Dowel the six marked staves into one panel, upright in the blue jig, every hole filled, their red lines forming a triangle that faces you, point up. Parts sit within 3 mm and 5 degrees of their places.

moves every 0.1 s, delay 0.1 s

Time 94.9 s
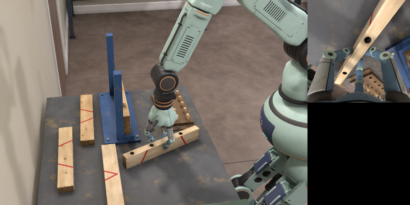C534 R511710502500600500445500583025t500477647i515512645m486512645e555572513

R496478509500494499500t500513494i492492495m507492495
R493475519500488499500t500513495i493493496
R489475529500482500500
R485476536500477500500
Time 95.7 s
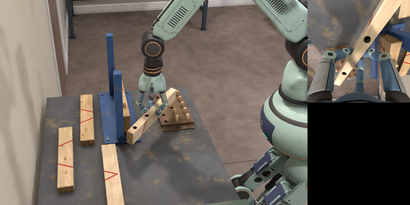C534 R501691525500600500411500545022t500476647i512511644m489511643e561564524

R481479543500472500500
R482480542501473500500
R483481539501475500500
R485483535500477500500
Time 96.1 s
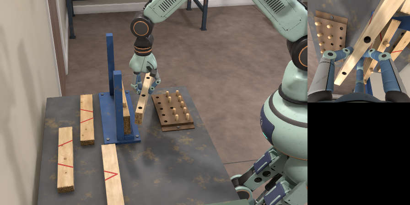C534 R493682544500600500400500505021t500476647i511511644m489511643e561564532

R489487527500482500500
R492491519500487501500
R495494511501493501500
hold
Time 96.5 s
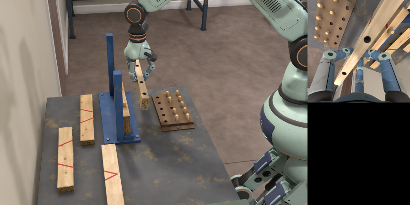C534 R488677555500600499402500481021t500476647i511511644m489511643e560566538

hold
R498499499500500499500
R491498498500500498500
R482497496499500497500
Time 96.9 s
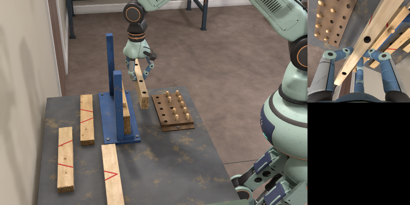C534 R488676555501600500402501480021t500476647i511511644m489511643e559566538

R476497495499500496500
R473497495499500495500
R474500495500500496500
R478503495500500498500
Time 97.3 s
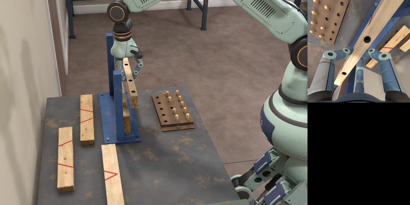C534 R477675553507600499402507480021t500476647i511511644m489511643e552575538

R486506496
R493509498
R497511500500500500500
R499511500
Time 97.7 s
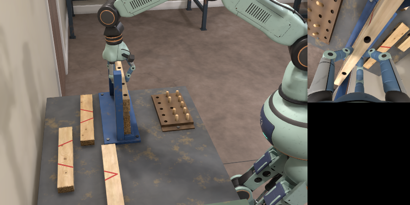C534 R472678551508600499402508480021t500476647i511511644m489511643e547582538

R500510500
R500509500
R500505500
hold
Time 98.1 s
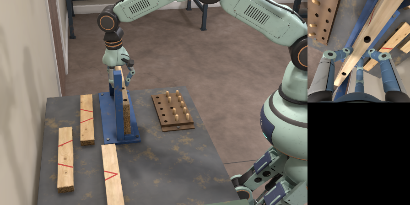C534 R472683551509600499402508480021t500476647i511511644m489511643e545585538

hold
R500500500t500510496i497494497m504494498
Rt500503499i499498499m501498499
Rt500499500i501501500m499501500
Rt500497500i503502500m497502500
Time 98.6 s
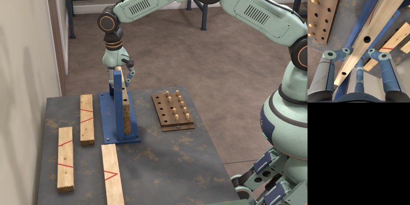C534 R472683552509600499402508480022t500476647i511511644m489511643e545585538

Rt500495499i505502500m495502500
Rt500494499i512504502m489503502
Rt500497499i511502502m489502502
Ri508501502m492501502
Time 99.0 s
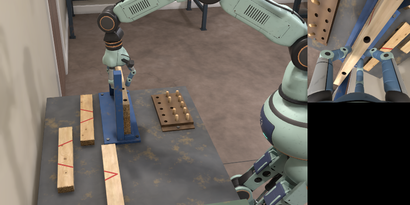C534 R472683551508600499402508480033t500470647i517514644m484514644e545585538

Rt500501500i504500501m495501501
R500499500i502500501m497500501
Ri502500501
R500498500m499500501
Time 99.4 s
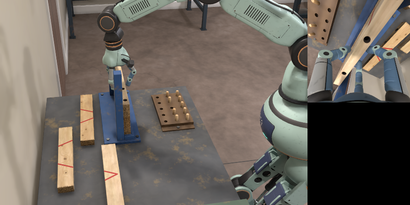C534 R472683551509600499402508480043t500470647i525515646m475515646e545585538

R500496500i501500500
R500488500
R501480500
R507479500499498500500
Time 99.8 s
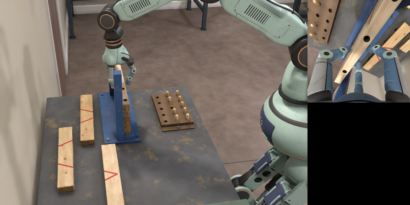C534 R472680551508600499402508480044t500470647i526515647m474515647e546584538

R515483499499495501500
R528490497498488502500
R539499494497482503500
R544509492497479504500
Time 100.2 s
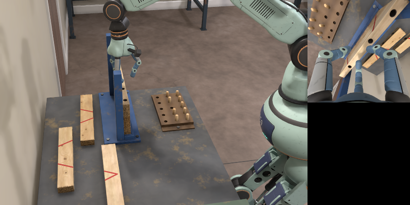C534 R478673551507600498404506471044t500470647i526515647m474515647e552574537

R543518491496477504500
R542523491496475503500
R542526491496475503500
R541526491497476504500
